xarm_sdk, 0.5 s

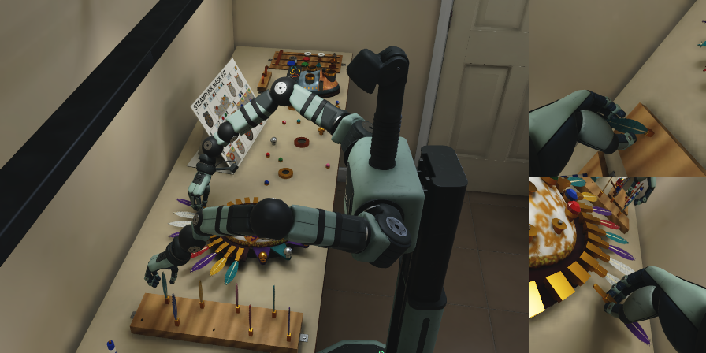R 571 -248 62, -1 4 -100, 52 86 3, 4, tips 12 31 104, 20 48 105, 5 48 105, -9 35 47. L 625 133 121, 1 0 -100, -99 15 -1, 27, tips 13 -19 105, 18 -59 106, 3 -59 105, -11 -59 102. Base. Camera 314 1204 1249, 3 -81 -59, -100 -2 -1
right.set_servo_cartesian([571.2, -248.1, 61.5, 178.2, -1.9, 149.0])
right.set_gripper_position(44)
right.move_thumb(11.9, 31.0, 104.1)
right.move_index(20.0, 47.6, 104.7)
right.move_middle(4.7, 48.1, 105.2)
right.move_ring(-8.6, 35.2, 47.4)
left.set_servo_cartesian([625.0, 132.9, 120.8, -179.7, 0.0, -98.8])
left.set_gripper_position(283)
left.move_thumb(12.7, -19.4, 104.6)
left.move_index(17.9, -59.0, 105.6)
left.move_middle(3.3, -58.7, 105.5)
left.move_ring(-10.7, -59.1, 102.4)
base.move(0.0, 0.0, 0.0)

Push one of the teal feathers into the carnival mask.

right.set_servo_cartesian([559.5, -245.2, 60.1, 178.0, 0.8, 149.9])
right.set_gripper_position(0)
right.move_thumb(14.4, 46.9, 98.5)
right.move_index(18.2, 40.1, 101.6)
right.move_middle(4.7, 39.1, 100.2)
right.move_ring(-8.6, 36.2, 46.4)
left.set_servo_cartesian([626.3, 133.6, 118.8, -179.6, 0.0, -98.8])
left.set_gripper_position(69)
left.move_thumb(12.7, -29.0, 104.6)
left.move_index(17.9, -47.2, 105.7)
left.move_middle(3.3, -47.3, 105.5)
left.move_ring(-10.7, -47.6, 102.4)
base.move(-0.1, -0.1, 0.0)
